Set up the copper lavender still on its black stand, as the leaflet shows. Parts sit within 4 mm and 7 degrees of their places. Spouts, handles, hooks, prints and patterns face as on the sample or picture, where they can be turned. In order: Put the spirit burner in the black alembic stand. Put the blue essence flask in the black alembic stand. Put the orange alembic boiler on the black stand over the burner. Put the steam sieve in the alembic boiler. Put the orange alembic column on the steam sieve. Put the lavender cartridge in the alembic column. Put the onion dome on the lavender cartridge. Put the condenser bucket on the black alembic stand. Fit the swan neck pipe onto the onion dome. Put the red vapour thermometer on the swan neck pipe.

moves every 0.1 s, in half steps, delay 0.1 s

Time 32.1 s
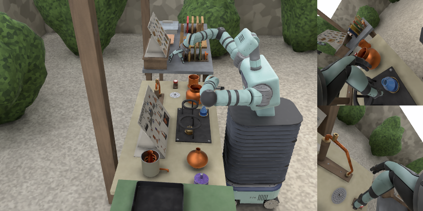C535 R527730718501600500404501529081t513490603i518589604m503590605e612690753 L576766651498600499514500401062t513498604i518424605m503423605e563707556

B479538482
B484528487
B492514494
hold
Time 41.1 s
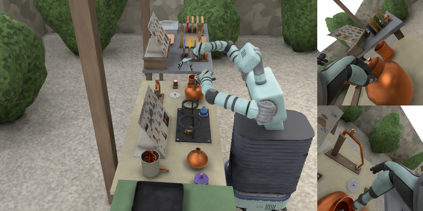C535 R542741707501600500406501534081t513490603i518589604m503590605e624712741 L562770701492598518541519411000t513467604i518457605m503456606e574728598

L493436452e477468458
L489430436503504500500e469464441
L486428425503506500500e468466428
L486428416501506501500e471470423
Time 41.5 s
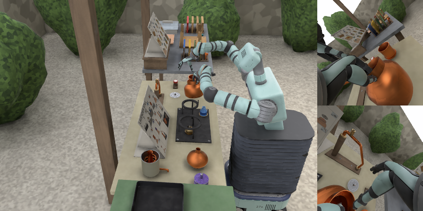C535 R542740707500600500406501534081t513490603i518589604m503590605e624712741 L560758692493599516539517410000t513467604i518457605m503456606e570720589

L485428412501506501500e477470417
L485430409500506500500t505462475m502517488e482472415
L484430408500506500500e488476418
L484432408500506500500e492482416
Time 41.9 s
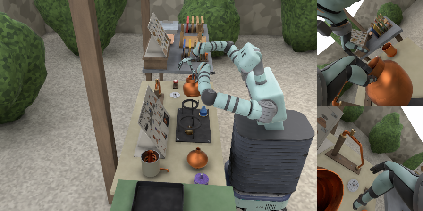C535 R542740707500600500406501534081t513490603i518589604m503590605e624711741 L556744674494598516535517408000t513466604i518457605m503456606e565713571

L482434406500508500500e498482416
L482436406500508500500
L484438408500506500500
L485444412500506500500
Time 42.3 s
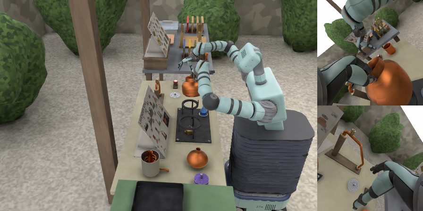C535 R542740707501600500406501534081t513490603i518589604m503590605e624712741 L552732653495599516529517406000t513467604i518457605m503456606e564708552

L487450413500508500500
L485458418501506501500
L485464423501504501500
L486474428500504500500
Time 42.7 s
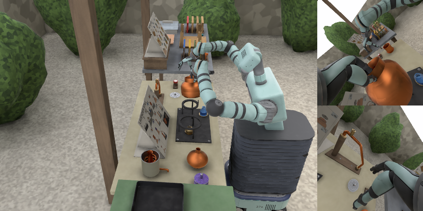C535 R542740707501600500406501534081t513490603i518589604m503590605e624712741 L548722635495598517524517405000t513467604i518457605m503455606e567707537

L489482433501504499500
L490490438501504499500
L492500442500504500500
L493510449
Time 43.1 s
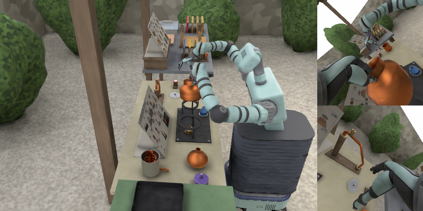C535 R542740707501600500406501534081t513490603i518589604m503590605e624712741 L545720621496599517521517404000t513466604i518457605m503455606e570709526

L493518455500502500500
L494526462
L497536467501502501500
L498542474501504501500
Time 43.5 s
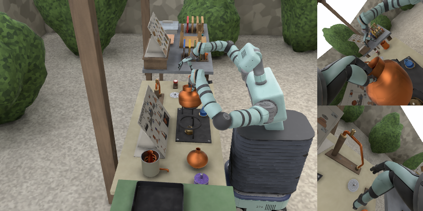C535 R542740707501600500406501534081t513490603i518589604m503590605e624712741 L543725611497599516519517403000t513466604i518457605m503455606e573714518

L499546479
L500544486500502500500
L502540490500502500500
L503530494t504463476m501518488
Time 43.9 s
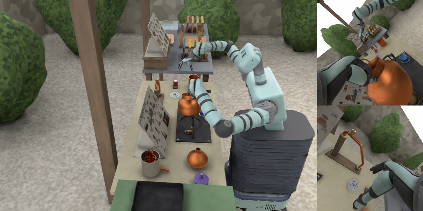C535 R542740707501600500406501534081t513490603i518589604m503590605e624712741 L542737606497599516517517403000t513466604i518457605m503455606e575721513

L503520497
L503510497
L503502497
hold
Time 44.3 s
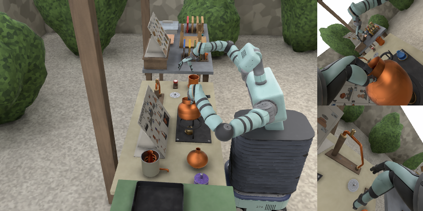C535 R542740707501600500406501534081t513490603i518589604m503590605e624712741 L542744606497599516517516403000t513466604i518457605m504455606e575725512

hold
L504490499503502500500
hold
hold
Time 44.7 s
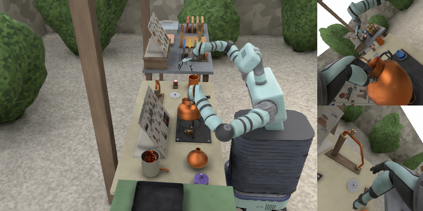C535 R542740707501600500406501534081t513490603i518589604m503590605e624712741 L542745605497599516516517403000t513467604i518457605m504455606e575725512

hold
hold
hold
L506490500
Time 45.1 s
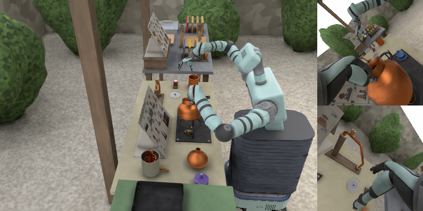C535 R542740707501600500406501534081t513490603i518589604m503590605e624712741 L542745605497599517516517403000t513467604i518457605m504455606e575726512

hold
hold
hold
L504494499
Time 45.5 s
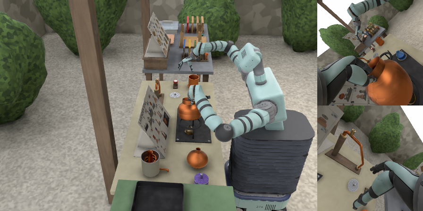C535 R542740707501600500406501534081t513490603i518589604m503590605e624712741 L543745606497599517516517403000t513467604i518457605m504455606e575725512

L506498500
L507504499503500500500
L507508496504500502500t505463476m501519487
L506510492507500502500
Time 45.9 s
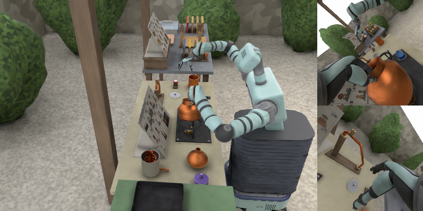C535 R542740707501600500406501534081t513490603i518589604m503590605e624712741 L543746606497598517516517403000t513467604i518457605m504455606e575726511

L504512490508500500500
L505512485513500502500
L506510480517500503500e522524474
L505510476518500502500
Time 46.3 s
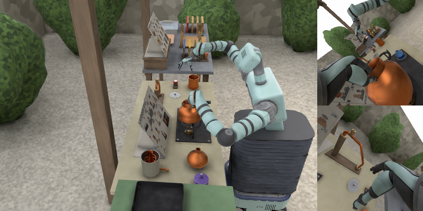C535 R542740707501600500406501534081t513490603i518589604m503590605e624712741 L543751604497597523516523404000t513467604i518457605m503455606e578731508

L505510476521500502500
L505512476523500501500
L503512477521500502500
L505510482517500503500
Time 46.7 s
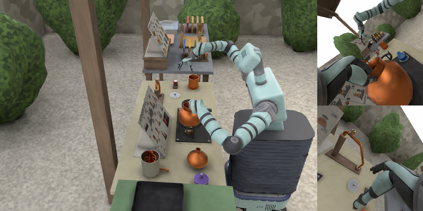C535 R542740706501600500406501534081t513490603i518589604m503590605e624712741 L544755599496593537516537409000t513467604i518457605m503456606e585737501

L505506487513500502500
L503502492510500502500
L503500494508500500500
hold
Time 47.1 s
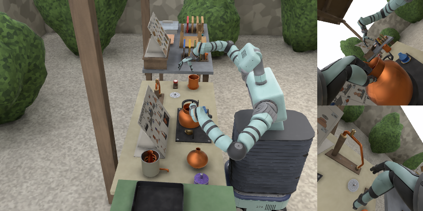C535 R542740706501600500406501534081t513490603i518589604m503590605e624712741 L544757597494589546515546413000t513467604i518457605m503456606e589743497

hold
R496508504t500502501i500498501m500497500 L503498500500500500500t503471484i498521488m501515490
R490524512t500508501i500492501m500492500 Lt501489496i499508497m500505497
R482540522t500511501i500489501m500488500 L503496500t500501500i500499500m500499500
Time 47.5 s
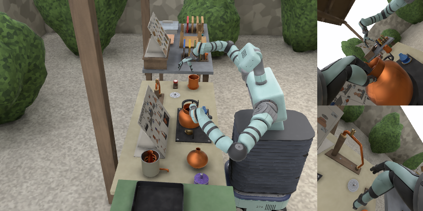C535 R541741707500600500406500534081t513490603i518589604m503589605e624712741 L544758596495588547516548413000t513467604i518456605m503455606e590744497

R474552528501500501500t500512500i500488500m500488500 L503492500t500501500i500499500m500499500
R470566532t500512500i500489500m500488500 L501478499t500501500i500499500m500498500
R465574536t500512500i500489500m500488500 L503462497t500501499i500498499m500498499
R465576539t500513500i500488500m500488500 L504454499t500504499i500495499m500494499
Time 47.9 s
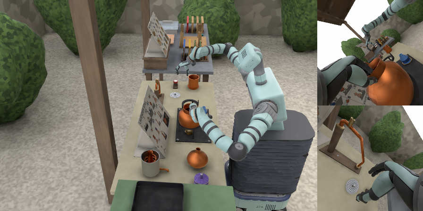C535 R535754713501600500406500534059t513504604i518574605m503575605e623717742 L544756596495588547516548414004t513470605i518454606m503453606e590743497

R467576537t500505500i500498500m500499500 L500452497500498500500t500510500i500489500m500489499
R468572536t501519497i500490499m500495499 L492448488497494500500t500514501i500485501m500486500
R471566530t500502500i500496500m500496500 L485444478496488498500t500510501
R478554524t500501500 L477436467493480496500t500506500
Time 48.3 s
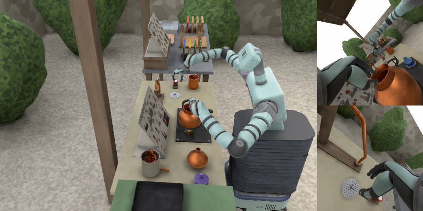C535 R527771721501600500406501534038t513516604i518565605m503567605e619725741 L543746595494588546518547413021t513478604i518444605m503443605e589737497

R484542518t500506499i500494499m500497500e486520494 L473428460492472494500
R491528511t500498500i500501500 L473426460490468496500
R497518503i500501500 L473432460489468494500
L475436463489468494500
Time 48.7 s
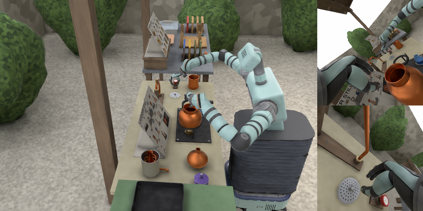C535 R523782726500600500406500534026t513522604i518558605m504562605e616729740 L537731587489591539536540416033t513483604i518438606m503437606e591724495

R501500499 L474438464490468496500
L474438464490468496500
L475438465489466494500
L474438467489466494500
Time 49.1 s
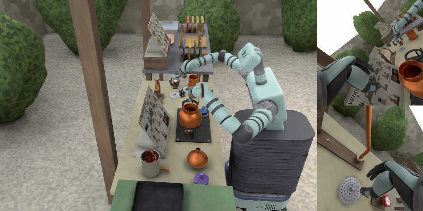C535 R523784726500600500406500534032t513517604i518561605m504562605e616730740 L530718578485595528558531425033t513483604i518438606m503437606e592714496

L473436465490468496500
L471434461490470496500
L470432460490472496500
L474440464492476497500
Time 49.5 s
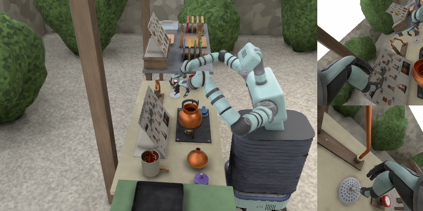C535 R523784726500600500406500534032t513517604i518561605m504562605e616730740 L524704570484597517576523439033t513483604i518438606m503437606e589706501

R503496500 L478450471493482498500
L486464480496490498500
L493478487497494500500
L499488493
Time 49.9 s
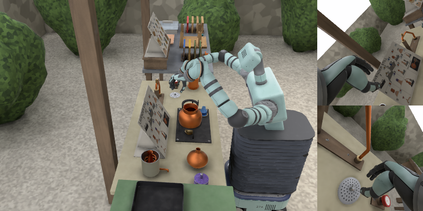C535 R523784726500600500406500534032t513517604i518561605m504562605e616730740 L518693563485598510585518450033t513483604i518438606m503437606e586700507

hold
L501496499
hold
hold
R501512499i500501500
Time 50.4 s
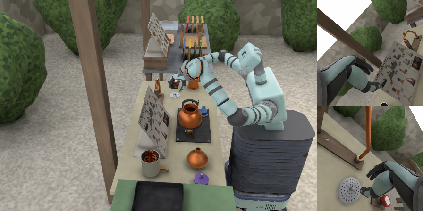C535 R523784726500600500406500534032t513517604i518561605m504562605e616730740 L518692562485598509585518451033t513483604i518438606m503437606e586699508

R503532497
R503550497
R501560499
R501554499
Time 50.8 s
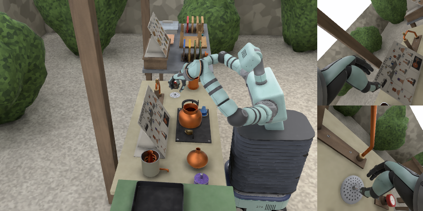C535 R523791726500600500406500534032t513517604i518562605m504562605e615733740 L518692562485598509585518451033t513483604i518438606m503437606e586699507

R501544499
R501530499
R503518497
R503508500
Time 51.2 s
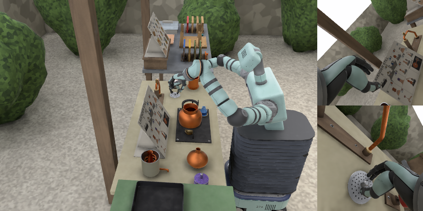C535 R523802725500600500406500534032t513517604i518562605m504562605e614738739 L518692562485598509585518451033t513483604i518438606m503437606e586699507

hold
hold
hold
Rt500504500i500495500m500496500
hold
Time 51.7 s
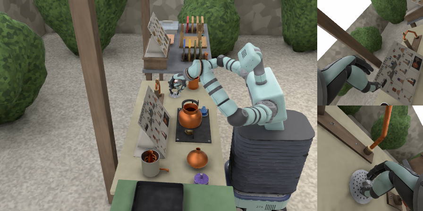C535 R523803726500600500406500534032t513517604i518562605m504562605e614739739 L518692562485598509585518451033t513483604i518438606m503437606e586699507

Ri500495500m500496500
Rt500503500i500495500m500496500
Rt500503500i500495500m500496500
Rt500503500i500495500m500496500
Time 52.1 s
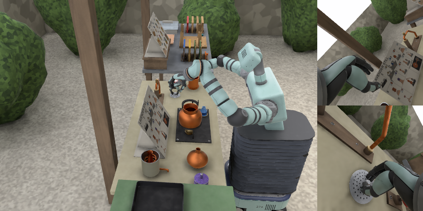C535 R523803726500600500406500534022t513521604i518555605m504556605e614739739 L518692562485598509585518451033t513483604i518438606m503437606e586699507

Rt500503500i500495500m500496500
Rt500503500i500495500m500496500
Rt500503500i500495500m500495500
Rt500504500i500495500m500495500
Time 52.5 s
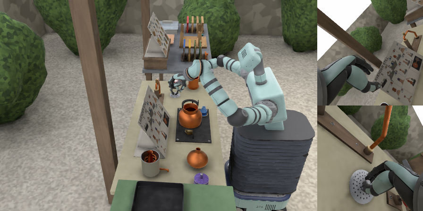C535 R523803726500600500406500534014t513524604i518549605m504551605e614739739 L518692562485598509585518451033t513483604i518438606m503437606e586699507

Rt500499500i500496500m500495500
Ri500500499m500495500
Ri500500499m500495500
Rt500502500i500497499m500499500
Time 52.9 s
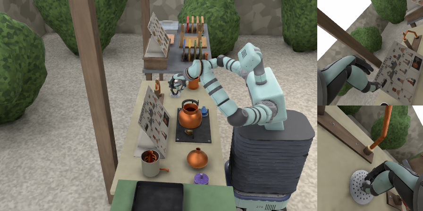C535 R523803726500600500406500534010t513523604i518547606m504545605e614739739 L518692562485598509585518451033t513483604i518438606m503437606e586699507

Rt500506499i500494499m500500499
Rt500508499
Rt500508498i499494498
Rt501508498m500499499
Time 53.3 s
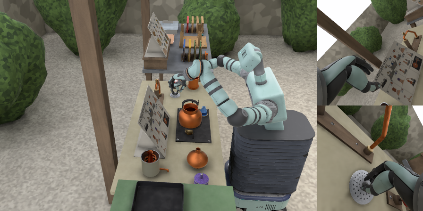C535 R523803726500600500406500534008t513525604i518546606m504545605e614739739 L518692562485598509585518451033t513483604i518438606m503437606e586699507

hold
hold
R503486497i500494498
R503478494
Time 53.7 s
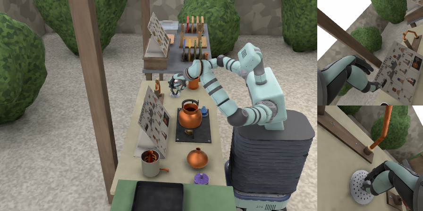C535 R523803725500600500406500534007t512526604i518546606m503545604e614739739 L518692562485598509585518451033t513483604i518438606m503437606e586699507

R505470485
R508462468499498501500i499493498
R510454446500496500500t502509497i499492497m500498499
R512446431500494500500t502510497
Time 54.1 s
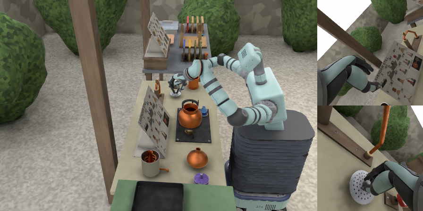C535 R524796720500600500406500534007t512526604i518546606m503545604e615737740 L518692562485598509585518451033t513483604i518438606m503437606e586699507

R513442418500492500500
R515440411500490500500
R516440410500488500500
R516438410500488500500e465482481
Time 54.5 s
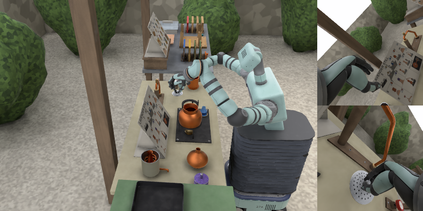C535 R527784702499600501404499527007t513526604i519546606m503545604e612733738 L518692562485598509585518451033t513483604i518438606m503437606e586699507

R515440408500488500500e462480478
R515440408500486500500
R516440410500486500500
R516442410500486500500
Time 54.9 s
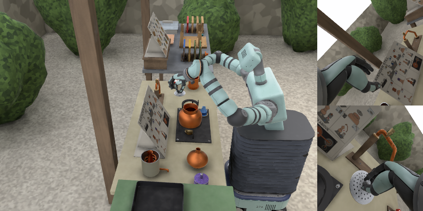C535 R530771682499600501402499518007t513526604i519546606m503545604e605729734 L517692562485598509585518451033t513483604i518438606m503437606e586699508

R516442410499486499500i498491496
R516442410499486499500
R515442408500486500500
R515444408500486500500
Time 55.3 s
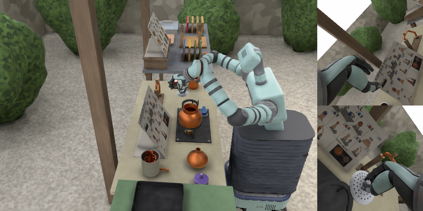C535 R533759661499600501400499507007t513526604i517546605m503545604e595724726 L517692562485598509585518451033t513483604i518438606m503437606e586699508

R516444407500486500500
R518446408500486500500
R516450407499486501500
R516452407499488501500
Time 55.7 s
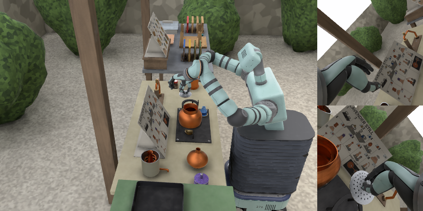C535 R536748641499600502400499496007t513526604i517546605m503545604e585717713 L518692562485598509585518451033t513483604i518438606m503437606e586699507

R516460410500490500500
R516468416500490500500
R515476425499492501500
R514486437499494501500
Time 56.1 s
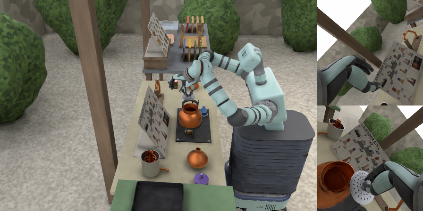C535 R539740621499600502401499488007t513526604i517546605m503545604e579709697 L518692562485598509585518451033t513483604i518438606m503437606e586699507

R511498448
R510508458499496501500
R508520470m500499500
R505528482
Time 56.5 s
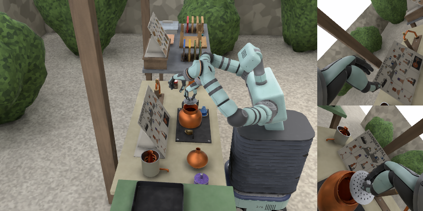C535 R541741609498600502401498485007t513526604i517546605m503545604e576708686 L518692562485598509585518451033t513483604i518438606m503437606e586699508

R504526493499498499500e492532494
R504518499
R504508502499498501500
R504500502
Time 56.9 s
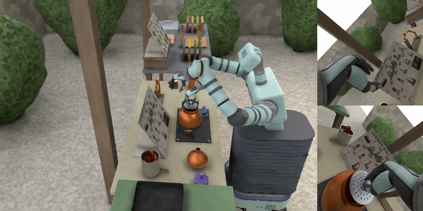C535 R541747607499600501401499484007t513526604i517546605m503545605e574712685 L517692562485598509585518451033t513483604i518438606m503437606e586699507

hold
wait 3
R501496504
hold
hold
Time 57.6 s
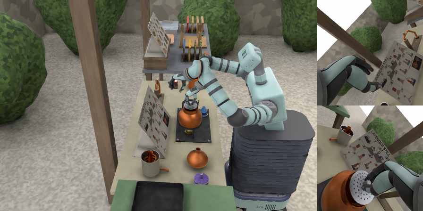C535 R541747607498600501401499483007t513526604i517546605m503545605e574713685 L518692562485598509585518451033t513483604i518438606m503437606e586699507

hold
R506508503498500504500
R507520504498500507500
R506526506
R503528503
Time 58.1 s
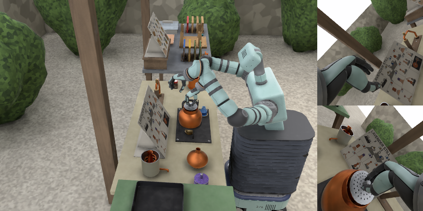C535 R542750608496600500401496483007t513526604i517546605m503545605e574715686 L518692562485598509585518451033t513483604i518438606m503437606e586699507

R501522501499500501500
R503516503
R504514504t500509498i500490496m500500501
R501516504
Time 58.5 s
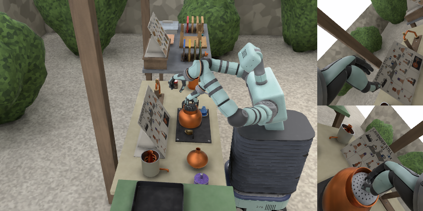C535 R542754607494600499402494483007t513526604i517546605m503545604e574718687 L518692562485598509585518451033t513483604i518438606m503437606e586699507

R500506503
hold
hold
hold
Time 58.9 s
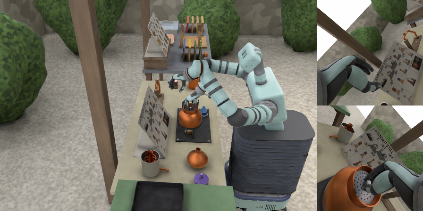C535 R542757608495600499402495483007t513526604i518545605m503546606e574719687 L518692562485598509585518451033t513483604i518438606m503437606e586699507

Rt500507498i499494498m500499499
R503496503t500502499i500498499
Rt500499500i500501500m500501500
R504492502t500499500i500501500m500502500
R504478502t500498500i500502500m500502500
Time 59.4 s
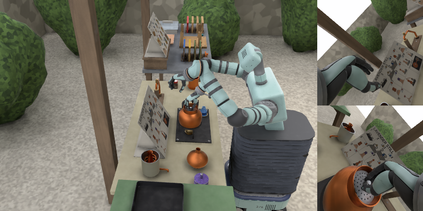C535 R542757608495600500402495483009t513525604i518546605m503546605e574719687 L517692562485598509585518451033t513483604i518438606m503437606e586699507

R503462503t500498500i500502500m500503500
R503456506t500494500i500507500m500507500
R503460511500502500500t500492500i500512500m500513500
R504470527t500495500i500511500m500511500
